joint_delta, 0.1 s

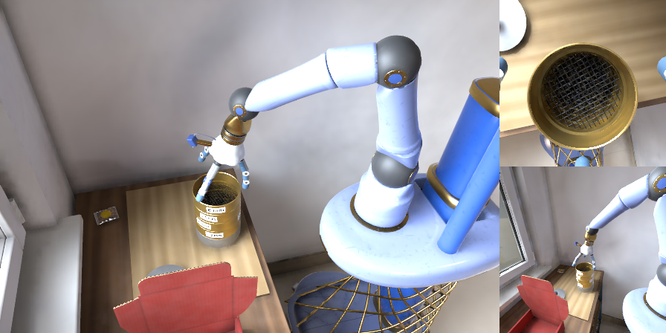R joints -33 16 -55 115 22 40 96, 496 -115 231, 28 -7 -96, -62 -77 -12, 142, tips 0 -82 147, 71 40 147, -71 40 147. Torso joints 525. Base. Camera 604 665 1005, -18 -71 -68, -97 22 2

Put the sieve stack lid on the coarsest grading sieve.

R471476483501473493528500t500500499i500500500m501499500
